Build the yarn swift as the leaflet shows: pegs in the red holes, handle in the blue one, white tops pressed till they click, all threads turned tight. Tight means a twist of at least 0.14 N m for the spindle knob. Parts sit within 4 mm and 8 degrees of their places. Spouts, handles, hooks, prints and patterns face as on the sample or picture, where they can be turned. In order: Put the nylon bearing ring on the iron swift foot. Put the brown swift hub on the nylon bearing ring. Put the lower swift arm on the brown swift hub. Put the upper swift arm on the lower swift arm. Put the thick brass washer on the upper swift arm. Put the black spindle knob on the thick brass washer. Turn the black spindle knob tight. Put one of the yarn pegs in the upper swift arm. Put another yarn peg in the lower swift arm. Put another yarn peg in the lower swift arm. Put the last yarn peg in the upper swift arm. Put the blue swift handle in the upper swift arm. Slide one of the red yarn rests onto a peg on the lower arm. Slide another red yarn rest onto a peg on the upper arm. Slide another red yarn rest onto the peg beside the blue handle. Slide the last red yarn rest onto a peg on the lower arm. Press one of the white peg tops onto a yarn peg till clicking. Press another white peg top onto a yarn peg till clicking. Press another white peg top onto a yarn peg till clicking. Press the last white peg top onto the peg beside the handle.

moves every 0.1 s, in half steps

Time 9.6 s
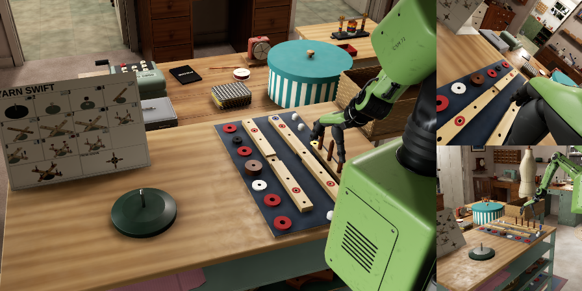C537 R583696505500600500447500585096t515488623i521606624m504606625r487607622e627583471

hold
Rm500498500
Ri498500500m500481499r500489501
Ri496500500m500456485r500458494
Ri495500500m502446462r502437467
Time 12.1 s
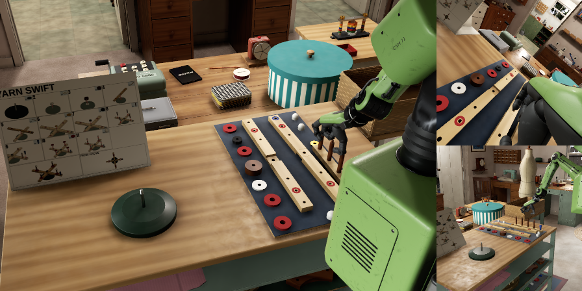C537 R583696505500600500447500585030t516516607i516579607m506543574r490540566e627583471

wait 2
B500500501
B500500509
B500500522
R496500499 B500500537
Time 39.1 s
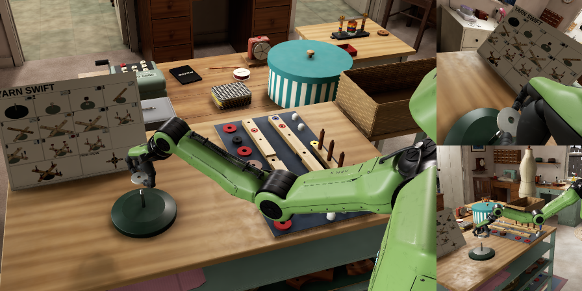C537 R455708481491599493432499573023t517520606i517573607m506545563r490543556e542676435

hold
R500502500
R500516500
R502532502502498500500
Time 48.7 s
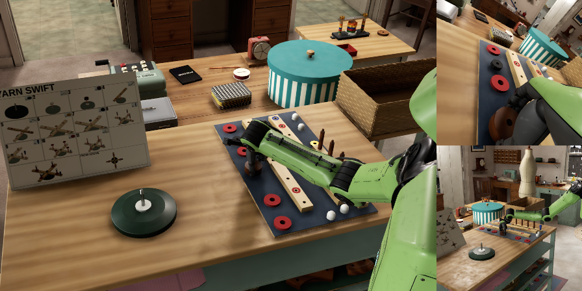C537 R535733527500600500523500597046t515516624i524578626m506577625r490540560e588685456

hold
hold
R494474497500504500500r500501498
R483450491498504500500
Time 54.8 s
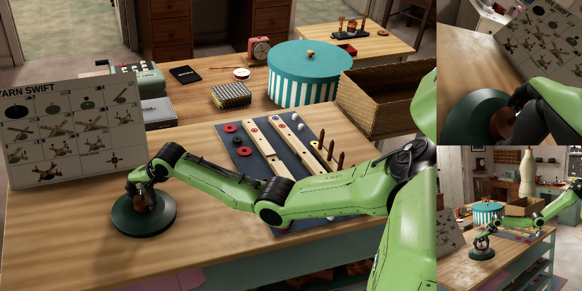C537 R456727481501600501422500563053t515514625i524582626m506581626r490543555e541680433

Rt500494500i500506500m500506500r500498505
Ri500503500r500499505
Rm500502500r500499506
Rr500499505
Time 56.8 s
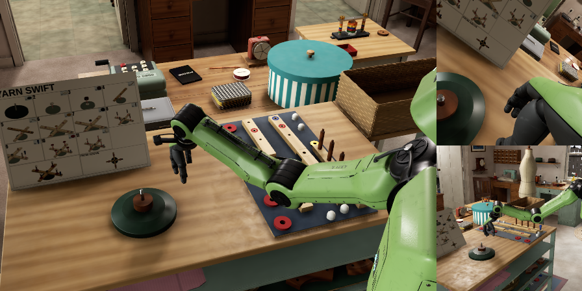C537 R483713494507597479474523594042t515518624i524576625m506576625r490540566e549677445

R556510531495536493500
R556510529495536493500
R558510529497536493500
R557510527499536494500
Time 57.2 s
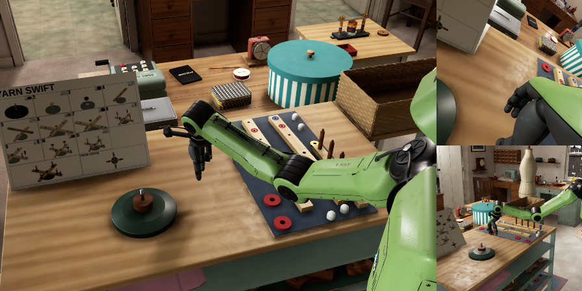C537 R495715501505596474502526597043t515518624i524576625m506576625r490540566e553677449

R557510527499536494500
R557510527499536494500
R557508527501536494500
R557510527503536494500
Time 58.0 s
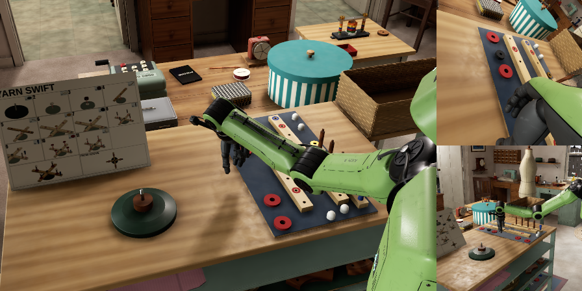C537 R519719512499597477555519581043t515518624i524576625m506576625r490540566e563676456

R557510525509536495500
R557510525511536496500
R557510525511534496500
R557508525511534496500
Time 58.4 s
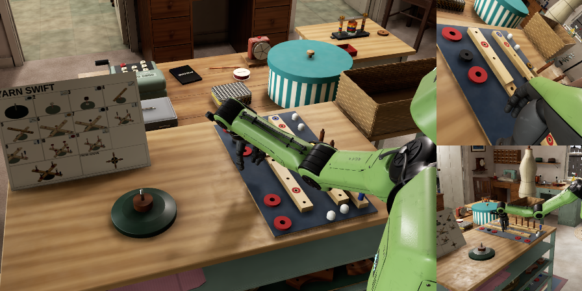C537 R532722519497599486575512565043t515518624i524576625m506576625r490540566e569676459

R557508523513534496500
R559510523515534496500
R557510525517532496500
R553510522517528496500
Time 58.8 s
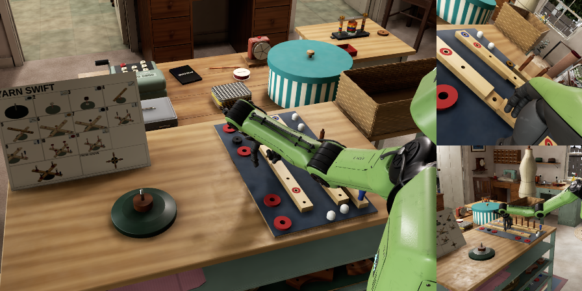C537 R544724524498600498589503545043t515518624i524576625m506576625r490540566e574676461

R544508517515524496500
R525504508508514497500
R508500503
hold
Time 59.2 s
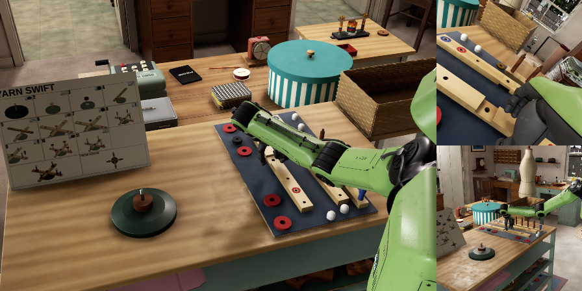C537 R549725526499600503593500537043t515518624i524576625m506576625r490540566e577676462

hold
B500500497
B500500489
B500500483
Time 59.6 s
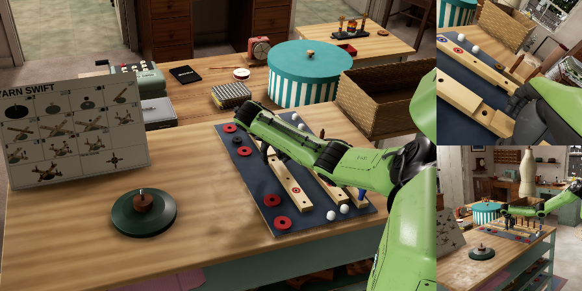C537 R552725527499600503593499535043t515518624i524576625m506576625r490540566e578676462

B500500487
hold
hold
hold
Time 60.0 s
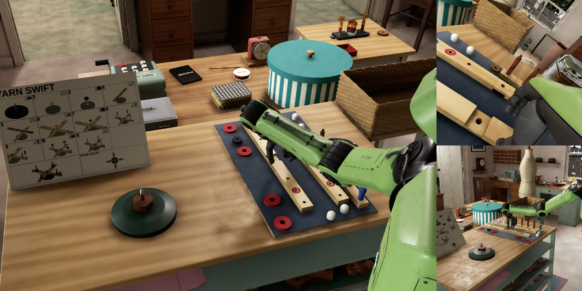C537 R555725528499600503594500534043t515518624i524576625m506576625r490540566e581676463

hold
hold
R500508500500500500500
R498516498502500500500
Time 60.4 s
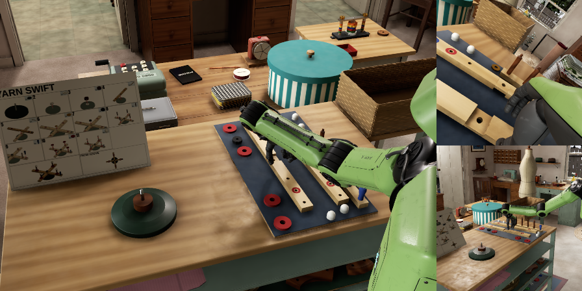C537 R555726528499600503594500534043t515518624i524576625m506576625r490540566e581676462

R498518498
R500518498502500500500
R500518498502500502500
R498518498504500503500
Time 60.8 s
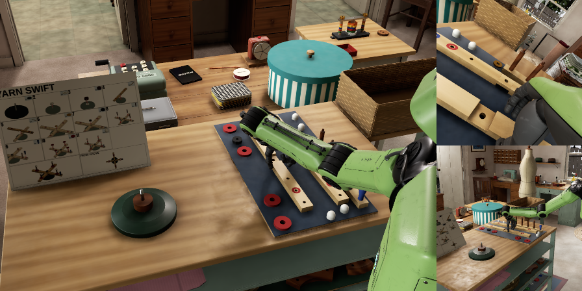C537 R555730528498600505594500534043t515518624i524576625m506576625r490540566e581677461

R498518498
R500516498504500503500
R500510500
hold
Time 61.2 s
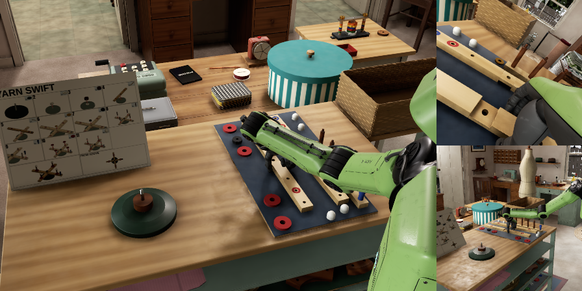C537 R554733528497600507594501534043t515518624i524576625m506576625r490540566e582679460

hold
Rt500504500i500496500m500496500
Rt500512500i500488500m500488500
Rt500512500m500488500
Rt500508500i500501500m500501500
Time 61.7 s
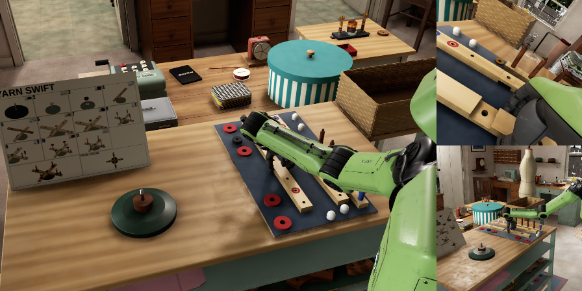C537 R555733528497600507594501534032t515522625i524569626m506569626r490540566e582679460

Rt501514496i499495498m500495497r500500498
Rt503527491i498488496m499488495r500500497
Rt504534486i498480494m499481492r500500497
Rr500500497
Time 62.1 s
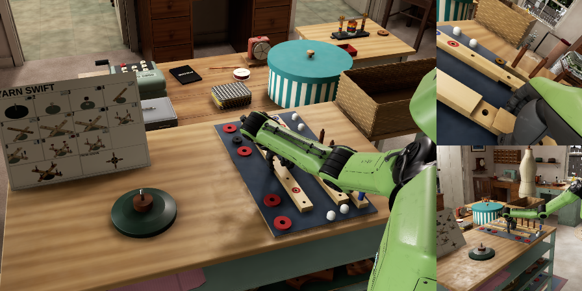C537 R554733528497600507594501534030t515525624i524570625m506570625r490540563e582679460

Rt504535486i498480494m499480492r500500497
Rm499481493r500500497
Rr500500497
R500498500
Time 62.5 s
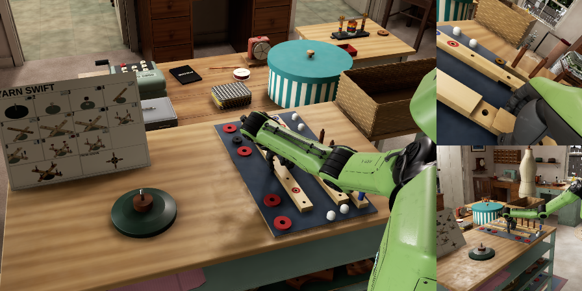C537 R554733528497600507594501534030t515525624i524570625m506570625r490541559e582679460

R500488500498500498500r500501497
R500476500
R500464500498500498500
R500458498498500498500r500501499
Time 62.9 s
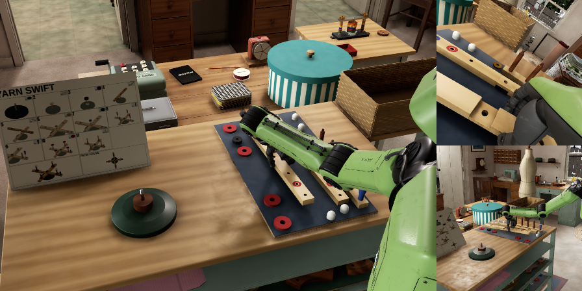C537 R554727528499600505594499534030t515525624i524570625m506570625r490542557e582678461

R500452498
R500454500500500498500
R500472500
hold
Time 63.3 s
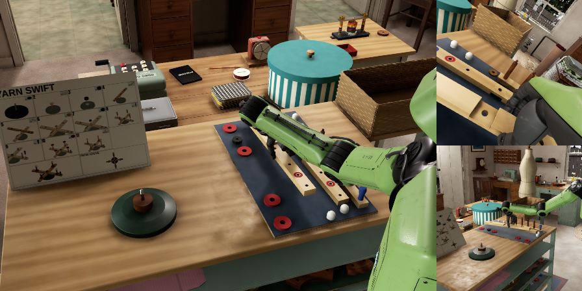C537 R555720528500600505594498534030t515525624i524570625m506570625r490542556e582676463

hold
R501488496508498499500
R503474496514492500500
R506458499512482498500
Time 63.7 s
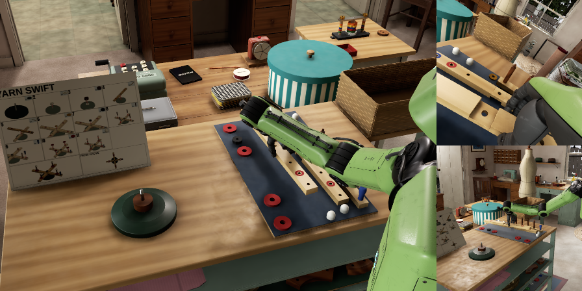C537 R555717528500599512592496538030t515525624i524570625m506570625r490542556e585677463

R508450501509476493500
R508452501507474491500
R506460501509476493500
R503478496516490500500
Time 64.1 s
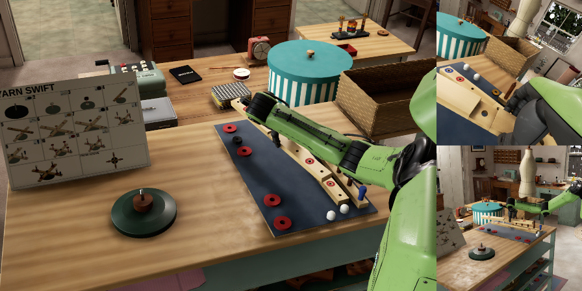C537 R556708528503598517584488553030t515525624i524570625m506570625r490542556e594676464

R501492494521502509500
R499500494515504508500
hold
hold
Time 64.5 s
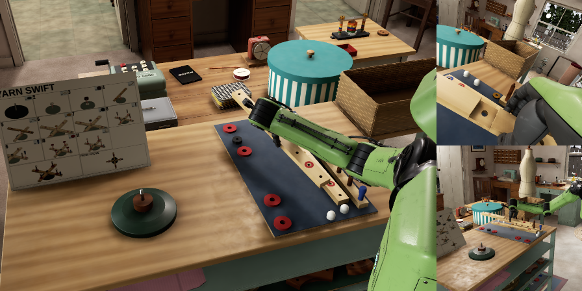C537 R556707528499596527585487551030t515525624i524570625m506570625r490542556e598677464

hold
B500500503
B500500512
B500500525
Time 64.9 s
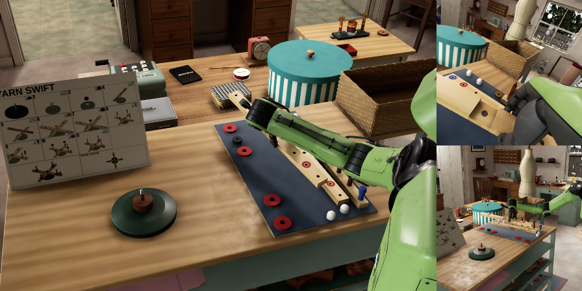C537 R552707527498596527584487552030t515525624i524570625m506570625r490542556e596677464

B500500539
R496498497 B500500550
B500500559
R498496498 B500500567
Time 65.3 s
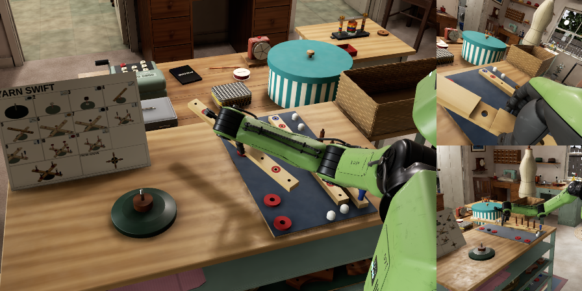C537 R524707517494596526575487565030t515525624i524570625m506570625r490542556e579677462

B500500572
R498498498 B500500575
B500500574
B500500573
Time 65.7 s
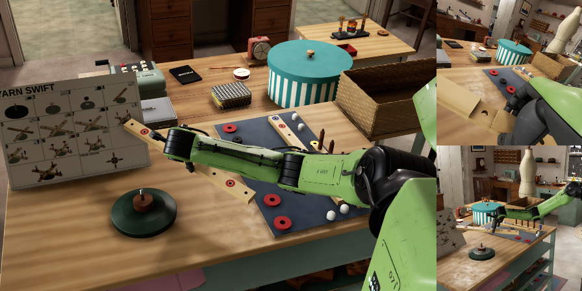C537 R488707496488596524558487580030t515525624i524570625m506570625r490542556e555677455

B500500568
B500500561
B500500552
B500500541
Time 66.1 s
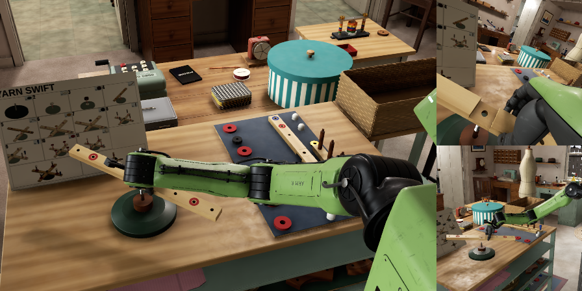C537 R464707474484596521543487589030t515525624i524570625m506570625r490542556e536677445

R502498500 B500500529
B500500516
R502498502 B497500507
B485500508
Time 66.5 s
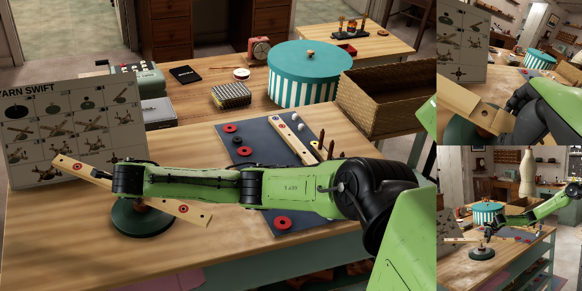C537 R459708468484596521539487591030t515525624i524570625m506570625r490542556e530677441

B469500516
B457499524
R510492499 B453499526
R503496496500500502500 B457499523
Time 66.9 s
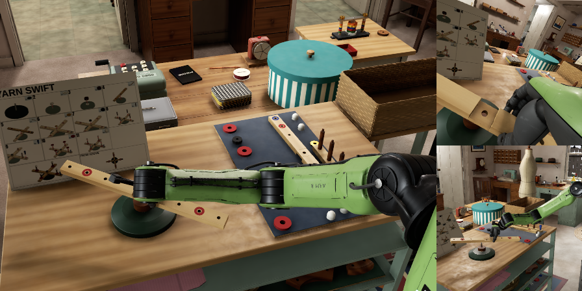C537 R470707464482596520533487594030t515525624i524570625m506570625r490542556e541677442

R496500497 B468499517
R494502499 B484500509
hold
hold
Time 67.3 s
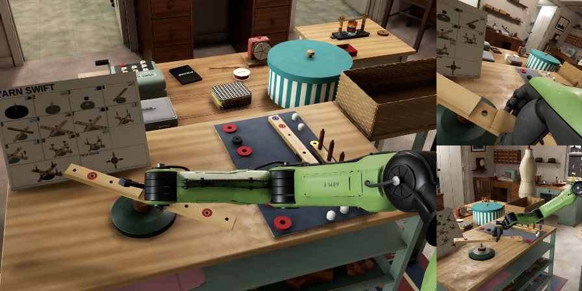C537 R473707462481596519530487594030t515525624i524570625m506570625r490542556e546677442

hold
hold
hold
hold
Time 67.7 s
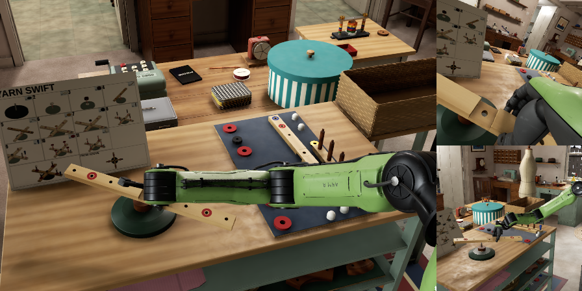C537 R473707463481596519531487594030t515525624i524570625m506570625r490542556e546677442

hold
R495494503497496490500
R492486511495492481500
R487482522492502485500
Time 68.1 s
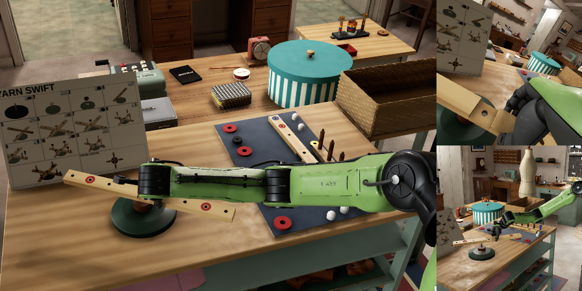C537 R472706464489598516527487596030t515525624i524570625m506570625r490542556e544676441

R483482530489512492500
R477482535488520500500
R476480541489522506500
R478482541489520506500
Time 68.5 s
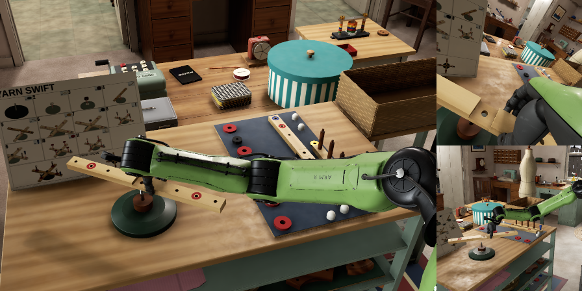C537 R467702472491599508541496591030t515525624i524570625m506570625r490542556e535669438

R483484534491514505500
R491490517495508503500
hold
R500498500
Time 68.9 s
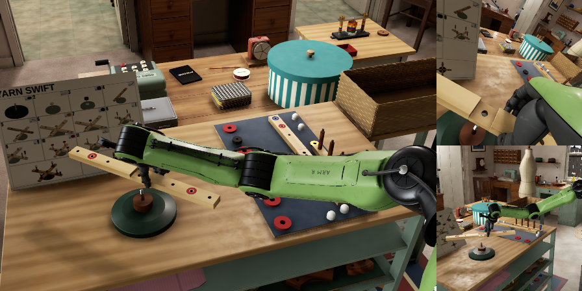C537 R465701476490599505545500589030t515525624i524570625m506570625r490542556e531664438

hold
R500502500
R500518500
R500534500502498502500
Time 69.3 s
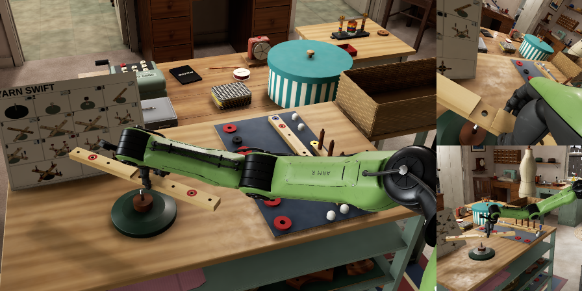C537 R465704476490599505545500589030t515525624i524570625m506570625r490542556e531665437

R498542500
R500540500502500502500
R502534500502498502500
R500526500
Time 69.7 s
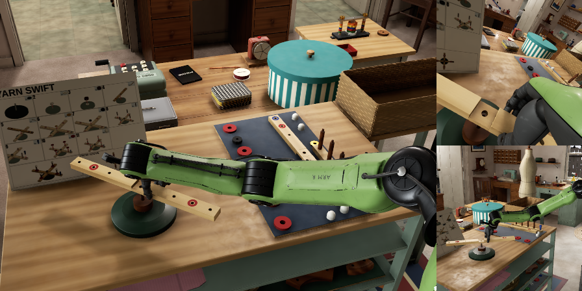C537 R465712476489599506544499590030t515525624i524570625m506570625r490542556e533668436

R500522498
R500522498500498500500
R500524500500496500500
R502526502502496502500
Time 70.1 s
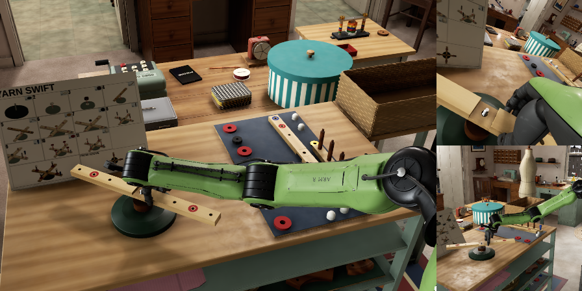C537 R465718476488599506542500591030t515525624i524570625m506570625r490542556e533670435

R502524502502496502500
R500520500500496500500
hold
R500502498
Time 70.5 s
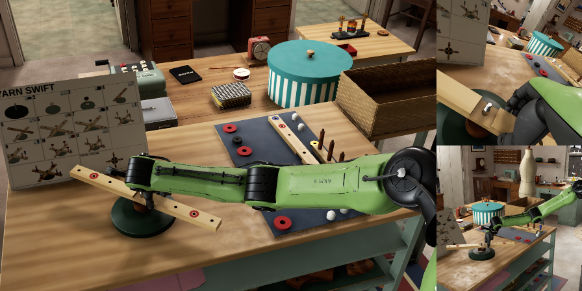C537 R465721477488599506540500592030t515525624i524570625m506570625r490542556e534671435

hold
hold
R500504500
R500508500t502528490i498485496m500486495r500501500
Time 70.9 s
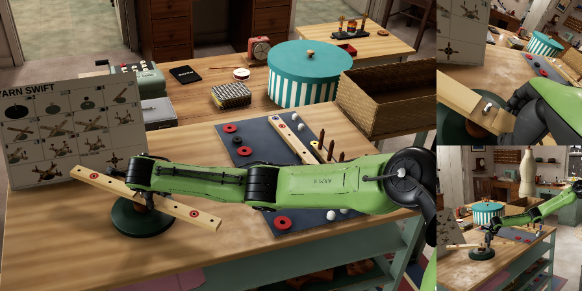C537 R465721477488599506540500592030t515525624i524570625m506570625r490542556e534671435

Rt501510498i499495499m500495499r500501500
Rt500499500i500501500m500501500r500499500
Rt500498500i500502500m500502500r500499500
Rt500497500i500503500m500503500
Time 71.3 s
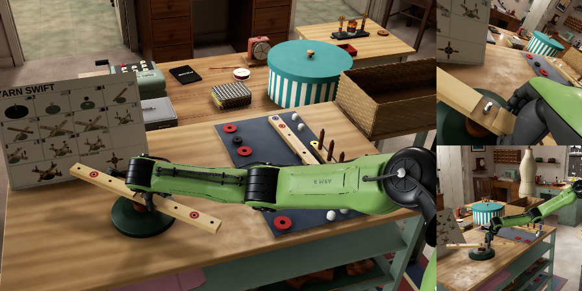C537 R465722477488599506540500592035t515522624i524572625m506572625r490542556e534671435

Rt500497500i500504500m500504500
Rt500492500i500507500m500506500r500499504
R500498500500500500500t500494500i500504500m500504500r500498506
Rt500497500i500501500r500498506
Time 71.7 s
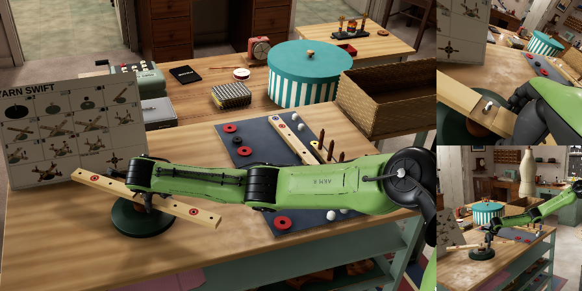C537 R465722477488599506540500592047t515516625i524578625m506578626r490540561e534671435

Rr500500505
Rr500500504
hold
hold
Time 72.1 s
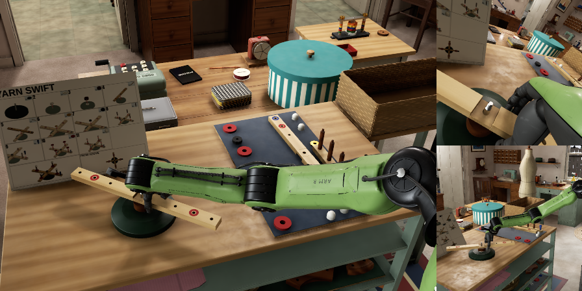C537 R465722477488599506540500592047t515516625i524577625m506578626r490540566e534671435

R500476498500502500500t500504500i500499500m500498500
R500452498500506498500t501509499i500496500m500495499r500500498
R500432500500508498500t500504499i500498500m500498499r500501500
R500422500500508500500t500498500r500500501
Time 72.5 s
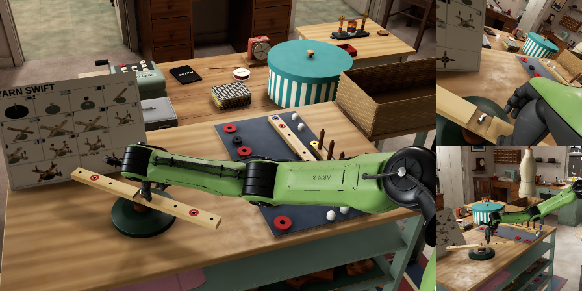C537 R465711477489599506544499590038t515522624i524575625m506575625r490541565e533668436

R500428500500506500500i500501500m500502500
R502444498500504500500m500501501
R502468500
hold
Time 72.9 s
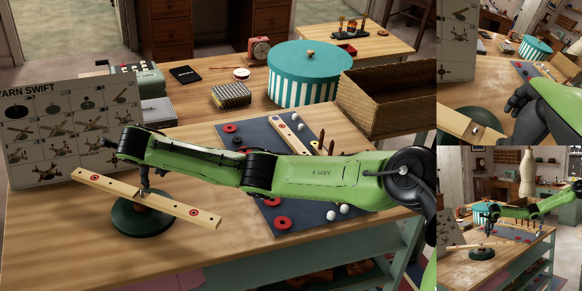C537 R465701477488599506546500589043t515518624i524575625m506576626r490540566e532665438

hold
hold
B500500497
B500500489
B500500476
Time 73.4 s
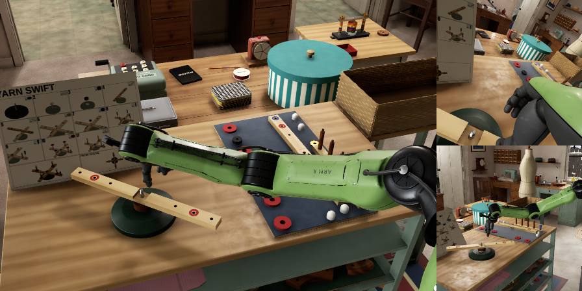C537 R468701480489599507548499588043t515518624i524575625m506576626r490540566e533665439

R502500502 B500500464
R501500504500502500500 B500500453
B500500444
B500500436
